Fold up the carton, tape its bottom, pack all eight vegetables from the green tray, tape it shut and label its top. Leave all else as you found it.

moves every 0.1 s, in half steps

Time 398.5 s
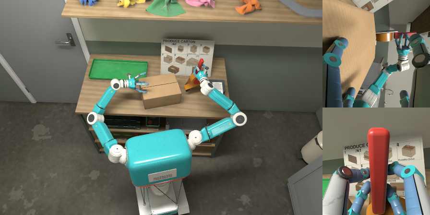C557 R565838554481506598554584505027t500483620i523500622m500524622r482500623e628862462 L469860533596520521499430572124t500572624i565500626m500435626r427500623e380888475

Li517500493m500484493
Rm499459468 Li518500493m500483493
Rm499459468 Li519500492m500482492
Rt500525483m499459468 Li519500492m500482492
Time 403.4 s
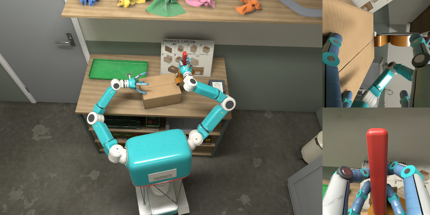C557 R535815548485502599568573509028t500483621i523500622m500525622r483500622e607845483 L469859533596520521499430572126t500573624i573500623m500427622r427500623e380888475

R479510494501500492500t499524484i459502467m498458465r538502465
R492516497500500496500t499524484i459502467m498458465r538502465
R498516500t499524484i459502467m498458465r538502465
Rt499524484i459502467m498458465r538502465
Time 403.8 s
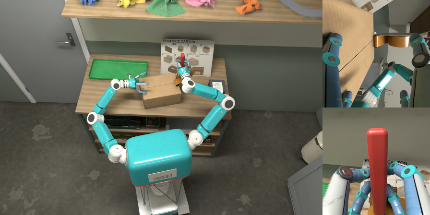C557 R533818547485501599570571510028t500483621i523500622m500525622r483500622e606845484 L469859533596520521499430572126t500573624i573500623m500427622r427500623e380888475

Rt499524484i459502467m498458465r538502465 Lm500488495
Rt499524484i459502467m498458465r538502465
Rt499524484i459502467m498458465r538502465
R490504501500500498500t499524484i459502467m498458465r538502465 Li507500496m500488494
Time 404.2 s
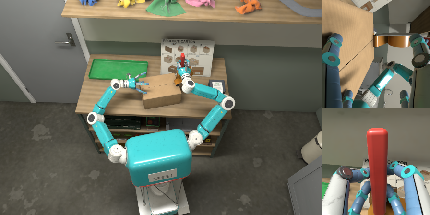C557 R533818547485501599570571510028t500483621i523500622m500525622r483500622e606845484 L469859533596520521499431572126t500573624i573500623m500427624r427500623e380888475

R468504496502500496500t499524484i459502467m498458465r538502465e479486510 L502514500
R446504494503500494500t499524484i459502466m498458465r538502465e464478516 L502516500m500488493
R435504489503500494500t499524484i459502466m498458465r538502465
R431504488501502494500t499524484i459502466m498458465r538502465 L502508502i506500497
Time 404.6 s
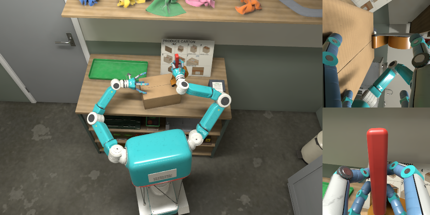C557 R522817545485499599572569511028t500483621i523500622m500525622r483500622e599841487 L469860533596520520499430572126t500573624i573500623m500428623r427500623e380888475

R431504488501500494500t499524484i459502466m498458465r538502465 L501488506
R427504486501500494500t499524484i459502466m498458465r538502465 L499472526
R425504484501500492500i459502466m498458465r538502465 L497468564500500504500i502500499
R425504484501500490500t499524485i459502467m498458465r538502466e434474511 L494480588499500506500i496500502m500506503
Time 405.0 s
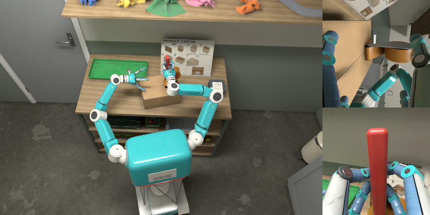C557 R507817542485499599575565512028t500483621i523500622m500525622r483500622e586836492 L469855543595523520501431572126t500573624i578500620m500416618r427500623e386884478

R437504487501500492500t499524485i459502467m498458465r538502466e441478505 L494496586i495500503m500510505
R445504488501500494500t499524485i459502467m498458465r538502466e447484504 L495502578500500504500m500510505
R443506486501500492500t499524484i459502467m498458465r538502466 L497512566500500504500
R431506484501500488500t499524484i459503467m498458465r538502466 L499530544i498500501
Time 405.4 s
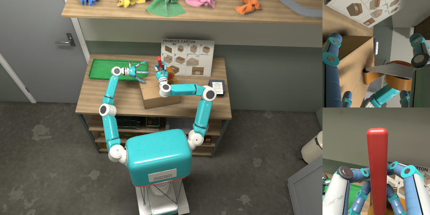C557 R495817539485499599578561513028t500483621i523500622m500525622r483500622e574832492 L468857559595525519503431573126t500573624i574500623m500426623r427500623e403875484

R419506483502500486500t499524484i459503467m498458465r538503466 L495540526500498502500
R411506482504500486500t499524484i459503467m498458465r538503466 L495526511
R412508480504500484500i459503467m497458465r538503466 L499516508
R402510481502500480500i459503467m497458465r538503466 Lm500493498
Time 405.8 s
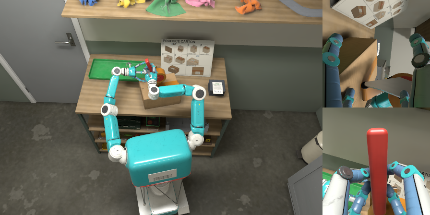C557 R476818535485498599585551514028t500483621i523500622m500525622r483500622e557829492 L467860560595525519503433574126t500572624i573500623m500433625r427500623e406876485

R394510478504500478500t499524484i459503467m497458465r538503466 Lm500492498
R390512477504500478500i459503467m497458465r538503466e393494468 Lm500491497
R388514477505500476500i459503467m497458465r538503466 Lm500490496
R386518475505500474500i459503467m497458465r538503466 Lm500489495
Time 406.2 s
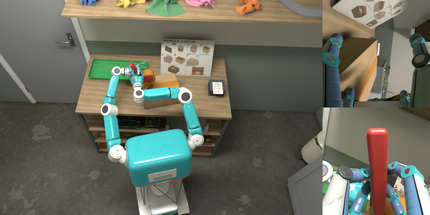C557 R452820530484498599593535515028t500483621i523500622m500525622r483500622e535828485 L467860560595526519503433574126t500572624i573500623m500433626r427500623e406875485

R390520473507498475500t499524485i459503467m497458465r538503466 Lm500488495
R398520472507492477500t499524485i459503467m497458465r538503466 Lm500487494
R407524467506486479500t499524485i459503467m497458465r538503467 Lm500486494
R413532464507482477500t499524484i459503467m497458464r538503466 Lm500485493
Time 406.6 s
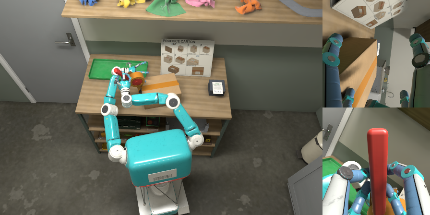C557 R430825524477497597596517523028t500483621i523500622m500524622r483500622e516832477 L467860560595525519503433574126t500572624i573500623m500432625r427500623e406875485

R426536459509480475500t499524484i459503466m497458464r538503466 Lm500484493
R448546458511478471500t499524484i459503467m497458465r538503466 Lm500483492
R472550461513478471500t499524484i459503467m497459465r538503466
R495542471513482473500t499524484i459503467m497459465r538503466 Lm500482491
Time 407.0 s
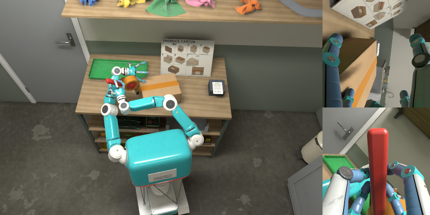C557 R420836515461495592592496539028t500483621i523500622m500524622r483500622e511835476 L467860561595525519503433574126t500572624i573500623m500432625r427500623e406875485

R512528483510490479500t499524484i459503467m497459465r538503466 Lm500481491
R519512496506496487500t499524484i459503467m497459465r538503466 Lm500481490
R516502502503498492500t499524484i459503467m497459465r538503466 Lm500480490
Rt499524484i459503467m497459465r538503466 Lm500480489
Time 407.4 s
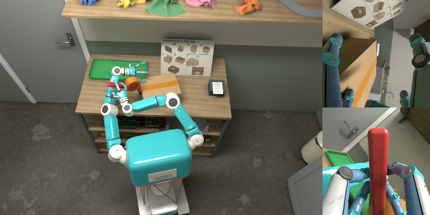C557 R423839514457495590590488542027t500483621i523500622m500524621r482500623e516833478 L467860561595525519503433574126t500572624i573500623m500431625r427500623e406875485

Rt499524484i459503467m497458463r539503466 Lm500479489
R504496500501502494500t499524484i459503467m497459464r539503466 Lm500478489
Rt499524484i459503467m497458464r539503466 Lm500478488
Rt499524484i459503467m497458464r539503466
Rt499524484i459503467m497458464r539503466 Lm500477487
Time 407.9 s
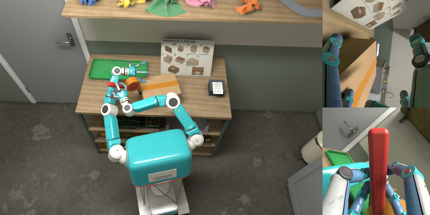C557 R423839514457495590590488542027t500483621i523500622m500524621r482500623e516833478 L467860561595525520502433574126t500572624i573500623m500431624r427500623e406875485

Rt499524484i459503467m497458464r539503466 Le504520504
Rt499524484i459503467m497459464r539503466 L500516502m500476487
Rt499524484i459503467m497458464r539503466 Lm500476486e507526507
Rt499524484i459503467m497459465r539503466 L502516502m500475486e513530508
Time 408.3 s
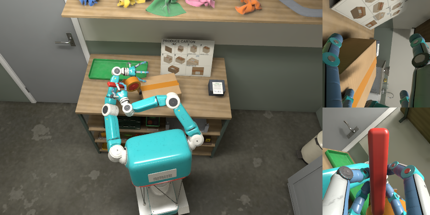C557 R423839514457495590590489542027t500483621i523500622m500524621r482500623e516833478 L467860561595525520502432574126t500572624i573500623m500431625r427500623e408878485

Rt499524484i459503467m497459465r539503466 L502518502m500474484e515528508
Rt499524484i459503467m497459466r539503466 L504518502502500504500m500473483e513522506
Rt499524484i459503467m497458464r539503466 Lm500472482e514524504
Rt499524484i459503467m497459465r539503466 Lm500472481
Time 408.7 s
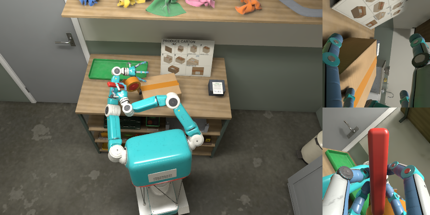C557 R423839514457496590590488542027t500483621i523500622m500524621r482500623e516833478 L467860561595525520503433574126t500572624i573500623m500432626r427500623e412880486

Rt499524484i459503467m497459466r539503466 L504518502m500471480
Rt499524484i459503467m497459465r539503466 Lm500471479
Rt499524484i459503467m497459465r539503466 Lm500472480
Rt499524484i459503467m497459465r539503466 Lm500473481
Rt499524484i459503467m497459465r539503466 Lm500475482
R506496503t499524484i459503467m497459465r539503466 Lm500476483
R512494503t499524484i459503467m497459465r539503466 Lm500478484
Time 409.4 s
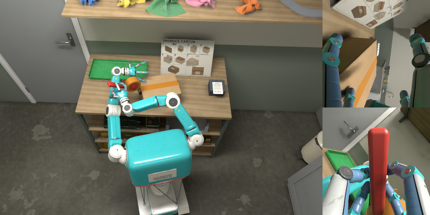C557 R423839514457495590590489542027t500483621i523500622m500524621r482500623e516833478 L467860561595525520503433574126t500572624i573500623m500432626r427500623e412880487

Rt499524484i459503467m497459465r539503466 Lm500479484
R508496503503502494500t499524484i459503467m497459465r539503466
Rt499524484i459503467m497459465r539503466 Lm500478489
Rt499524484i459503467m497459465r539503466 Lm500477490
Rt499524484i459503467m497459465r539503466 Lm500476491
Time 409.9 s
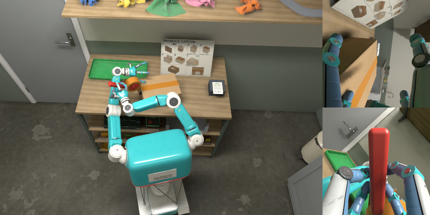C557 R424839514457495590590490542027t500483621i524500622m500523621r482500623e517832479 L468860561595525520502433574126t500572624i573500623m500432620r427500623e412881487

R504506502t499524484i459503467m497459465r539503466
R506518503t499524484i459503467m497459465r539503466 Lm500475490
R508526503t499524484i459503467m497459465r539503466 Lm500474488
R508526503t499524484i459503467m497459465r539503466
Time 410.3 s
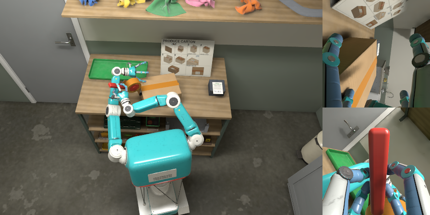C557 R424842514457495590590490542027t500483621i524500622m500523621r482500623e517833480 L467860561595525520502433574126t500572624i573500623m500432625r427500623e412880487

R508524503t499524484i459503467m497459465r539503465 Lm500473485
R508526503t499524484i459503467m497459465r539503465 Lm500472484
R506526503t499524484i459503467m497459465r539503465 Lm500471483
R506524503t499524484i459503467m497459465r539503465 Lm500470482
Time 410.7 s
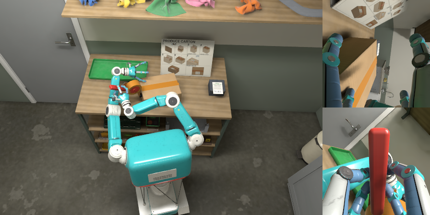C557 R425848514457495590590490542027t500483621i524500622m500523621r482500623e516835481 L467860561595525520502433574126t500572624i573500623m500432625r427500623e412880487

R506516503t499524484i459503467m497459465r539503465 Lm500470481
Rt499524484i459503467m496459465r539502465 Lm500469480
Rt499524484i459503467m496459465r539502465
Rt499524484i459502467m496459465r539502465 Lm500468478
Rt499524484i459502467m496459465r539502465 Lm500467478
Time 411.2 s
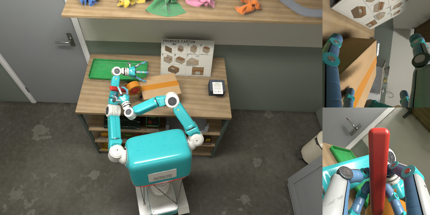C557 R425851514457495590590490543027t500483621i524500622m500523621r482500623e516836482 L467859561595525520502433574126t500572624i573500623m500431626r427500623e412880487

R505486507501504494500t499524484i459502467m496459465r539502465 Lm500467477
R505474513498508500500t499524484i459502467m496459465r539502465
R512460521495512507500t499524483i459502467m496459465r539502465
R521454527492514515500t499524483i460502467m496459465r539502465
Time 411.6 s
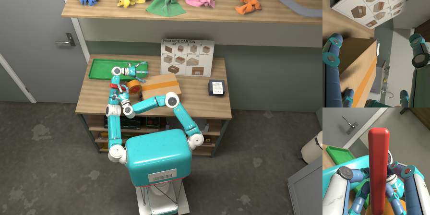C557 R426847517461496592592496538027t500483621i523500622m500523621r482500623e515836482 L467859561595525520502433574126t500572624i573500623m500431624r427500623e412880487

R533450530492514521500t499524484i460502468m496459466r539502466 Lm500468478
R539452531491512523500t499524484i460502467m496459466r539502465 Lm500468478
R541456527491508523500t499524483i460502467m496459465r539502465 Lm500467478
R544460519492504521500t499524483i460502467m496459465r539502465
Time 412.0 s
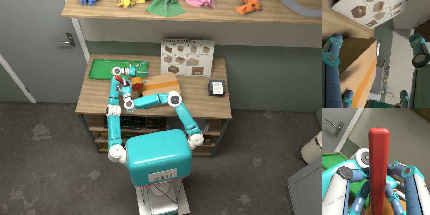C557 R433837523470497595594517530027t500483621i523500622m500523621r482500623e520834484 L468860561595525520502433574126t500572624i573500623m500430623r427500623e412880487

R539470514494502517500t499524483i460502467m496459465r539502465 Lm500466479
R533476512496500514500t499524484i460502468m496459466r539502466 Lm500466478
R521486506497500506500t499524484i460502467m496459466r539502465
Rt499524484i460502467m496459466r539502465 Lm500466477
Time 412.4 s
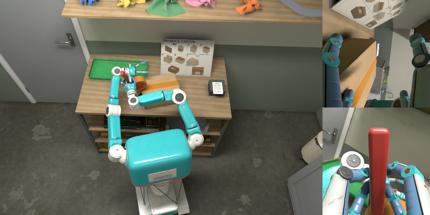C557 R440833525472497596591532528027t500483621i523500622m500523621r482500623e526833487 L467859561595525520502433574126t500572624i573500623m500430624r427500623e412880487

Rt499524484i460502468m496459466r539502466 Lm500465476
Rt499524484i460502468m496459466r539502466 Lm500465475
R500496498t499524483i460502467m496459466r539502465 Lm500464474
R479498494t499524483i460502467m496459466r539502465 L502512500m500464474
R451498486503500494500t499524483i460502467m496459466r539502465 L502504500
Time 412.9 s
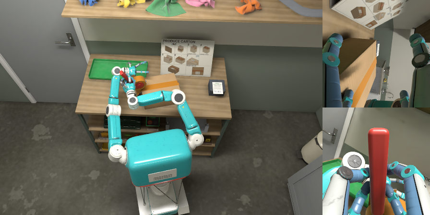C557 R437833525472498596591532527027t500483621i523500622m500523621r482500623e524833486 L467859561595525520502433574126t500572624i573500623m500428623r427500623e412880487

R461478490499498506500t499524484i460502468m496460468r539502466 L491480489m500464474
R494446499494498517500t499524484i460502468m496460468r539502466 L476456477
R509434505494500515500t499524484i460502468m496459467r539502466 L470446479m500480482
R500442500497500506500t499524484i460502468m496459467r539502466 L470444484m500508507
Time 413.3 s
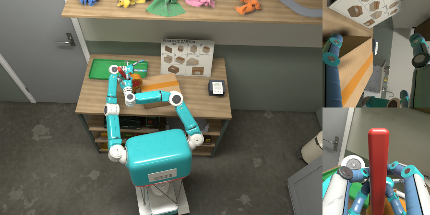C557 R435823526472498596587542526027t500483621i523500622m500523621r482500623e520833483 L463851558594526520503432574126t500573624i573500623m500396601r427500623e410876486

R495462493t499524483i460502467m496460467r539502465 L479462490m500526520
Rt499524484i460502468m496460468r539502466 L493482495m500528521
Rt499524484i460502468m495460468r539502466 Lm500520512
Rt499524484i460502468m495460468r539502466 Lm500509504
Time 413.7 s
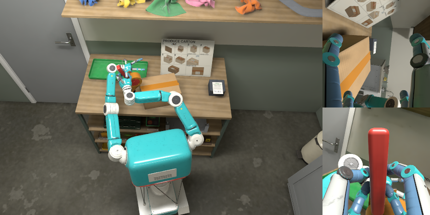C557 R434820525472498596587542526027t500483621i523500622m500523621r482500623e519832481 L461848557594526520503432573126t500573624i573500623m500427624r427500623e409871485

R500496498502500500500t499524483i460502468m495460467r539502465 Lm500502500
Rt499524483i460502468m495460467r539502465 Lm500498498
R500494498t499524483i460502468m495460468r539502465 L500496498m500497498
R501486494t499524484i460502468m495460468r539502465e501488494 L500486496m500496497e502486498
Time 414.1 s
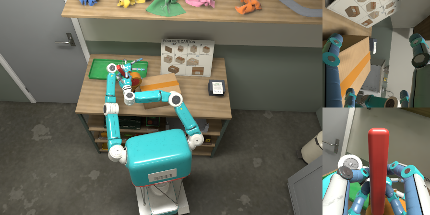C557 R434820525472498596587542526027t500483621i523500622m500523621r482500623e519832481 L461847557594526520503432573126t500572624i573500623m500431626r427500623e409871485

R501472492t499524484i460502468m495460468r539502465e501476492 L501472494502500500500m500496497e503468492
R503460492t499524483i460502468m495460467r539502465e501466492 L503460494m500496497e505450489
R501454494t499524483i460502468m495460468r539502465e501462492 L502452496m500496497e512434485
R500446496t499524483i460502468m495460468r539502465e499458490 L500446496m500496497e524414483
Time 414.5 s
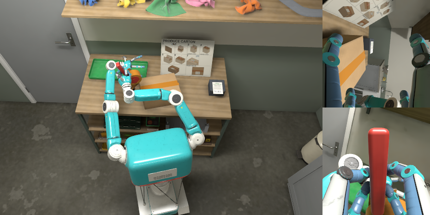C557 R434811524472498596587542526027t500483621i523500622m500523621r482500623e520826479 L461838557594526520503431573126t500572624i573500623m500431626r427500623e411861482

R500442496t499524483i460502468m495460468r539502465e499456488 L501442494m500496497e537402478
R502448498502500498500t499524483i460502468m495460467r539502465e501458490 L503442490502500500500m500496497e528418481
R502456498t499524483i460502468m495460468r539502465e501460494 L505442489504500500500m500496497e514438485
R500458498t499524483i460502468m495460468r539502465e501460494 L502438486504500500500m500496497e506446487
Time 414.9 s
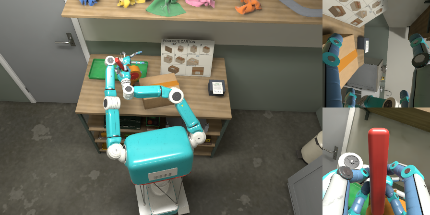C557 R434801524472497596587542527027t500483621i523500622m500523621r482500623e520816477 L461826555594526521503430571126t500572624i573500623m500432626r427500623e416843478

R500454498t499524483i460502468m495460468r539502465e501460492 L504434484504500500500m500496497e504444486
R500452498t499524483i460502468m495460467r539502465e501460494 L506432483504500502500m500496497e504444486
R500454498t499524483i460502468m495460468r539502465e501458494 L504432484504500502500m500496497e503446488
R500454498t499525483i460502468m495460468r539502465e501456494 L504430484504500500500m500496497e503444488
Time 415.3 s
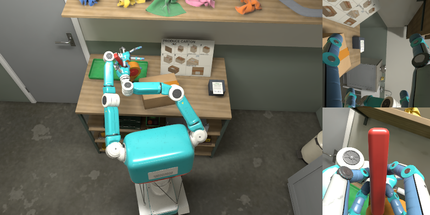C557 R434792525472497596587542527027t500483621i523500622m500523621r482500623e520807475 L462812552594526522504428569126t500572624i573500623m500432626r427500623e417831475

R500452498t499525483i460502468m495460468r539502465e501456494 L504432484504500500500m500496497e503444488
R500450498t499525483i460502468m495460468r539502465e499456494 L504432484504502500500m500496497e503444488
R500452498t499524483i460502468m495460468r539502465e501458494 L504434484504502500500m500495497e503446488
R500452498t499525483i460502468m495460468r539502465e501458494 L504436486504500502500m500495497e503446490
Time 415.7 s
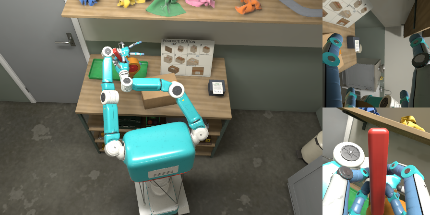C557 R434782525472497596587542526027t500483621i523500622m500523621r482500623e519798474 L463798549594525522504426567126t500572624i573500623m500432627r427500623e418818473

R502456500t499525483i461502468m495460468r539502465e500458496 L504438486m500494496e501448490
R502460500500498500500t499525483i461502468m495460469r540502465e502460500 L503446488502500500500m500493495e496460496
R500472502t499525483i461502468m495460469r539502465e504468502 L503460492m500493493e488480501
R500484504t499525483i461502468m495460469r539502465e504482504 L501478494m500492492e489490505
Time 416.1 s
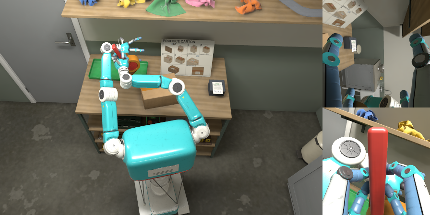C557 R434775525472499596587542526028t500482622i523500622m500523621r482500623e519789473 L463789548594526523505425566126t500572624i573500623m500433625r427500623e417810472

R500494504502498498500t499525482i461502468m495460469r539502465e503496506 Lm500490492e496496502
Rt499525482i461502468m495460469r540502465e503502506 Lm500488493
Rt499526482i461502468m495460469r540502465
Rt499526482i461502468m495460469r540502465 Lm500490496
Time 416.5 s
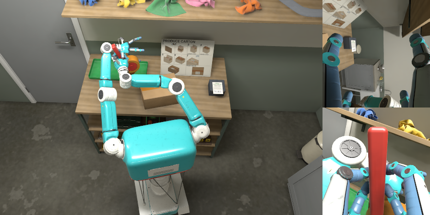C557 R434776525473500596587543525028t500482622i523500622m500523621r482500623e519789473 L463789548594525523504425566126t500572624i573500623m500428620r427500623e415811472

Rt499526482i461502468m494460469r540502465 Lm500490497
R523494495t499526482i461502468m494460469r540502465 L495492493
R554496482t499526482i461502468m494460469r540502465 L485490490m500492498
R581496477t499526482i461502468m494460469r540502465 L477486489m500495499
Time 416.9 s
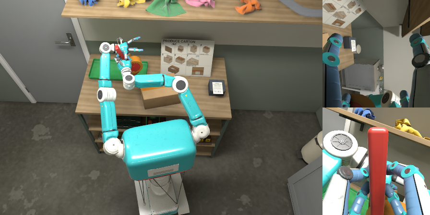C557 R441776522472499596587543526027t500483622i523500622m500523621r482500623e524787475 L461788547594525523504425566126t500573624i573500623m500421619r427500623e415811472

R591498480t499526482i461502469m494460469r540502465 L473488489m500498500
R592504490t499525482i461502469m494460469r540502465 L469486488m500503503
R591510500t499525482i461502469m494460469r540502465 L465488488m500507504
R574512506t499525482i461502469m494460469r540502465 L471490489498498502500
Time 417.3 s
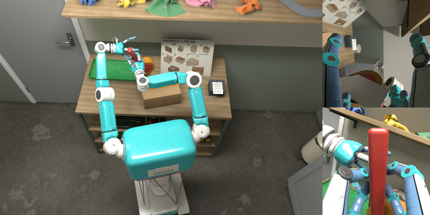C557 R460778521471498596587542527027t500483621i523500622m500523622r482500623e543783482 L454786545594526523504425566126t500573624i573500623m500423622r427500623e412808471

R546506503t499525483i461502469m494460469r540502465 L479496488496494504500m500505502
R522502500498502498500t499525483i461502469m494460469r540502465 L480504480494490503500
R514500500t499525483i461502469m494460469r540502465 L480508478494488503500
R516500500t499525482i461502469m494460468r540502465 L484506478494488503500e456542501
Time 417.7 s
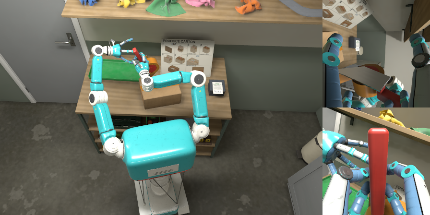C557 R465780522472499596587542526027t500483621i523500622m500523622r482500623e550784484 L450788542591530529501429570126t500573624i573500623m500427623r427500623e401817471

R522500500t499525482i461502469m494460469r540501465 L490504479494490503500
R520500500498500498500t499525482i461502469m494460469r540501465 L488506479494490503500
R516502500t499525482i461502469m494460469r540501465 L482506480491488505500
R516500500t498525482i461502469m494460469r540501465 L484506480491488505500
